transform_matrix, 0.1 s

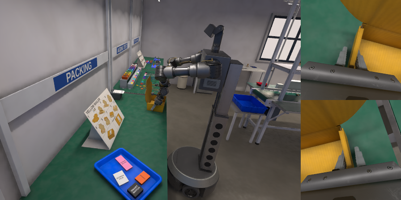R 514 -189 30, 46 -7 -88, 1 -100 8, 23. L 500 52 30, 45 12 -88, 9 -99 -8, 23. Base. Camera 254 1450 774, 17 -89 -42, -97 -23 8
right matrix: 0.886 0.007 0.463 0.514 0.043 -0.997 -0.068 -0.189 0.461 0.080 -0.884 0.030; gripper: 0.023
left matrix: 0.887 0.092 0.453 0.500 0.044 -0.992 0.115 0.052 0.460 -0.082 -0.884 0.030; gripper: 0.023
base: 0.000 0.000 0.000

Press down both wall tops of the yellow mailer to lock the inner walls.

right matrix: 0.879 0.001 0.476 0.515 0.045 -0.996 -0.083 -0.189 0.474 0.095 -0.876 0.008; gripper: 0.022
left matrix: 0.882 0.099 0.461 0.500 0.043 -0.991 0.129 0.054 0.470 -0.093 -0.878 0.017; gripper: 0.022
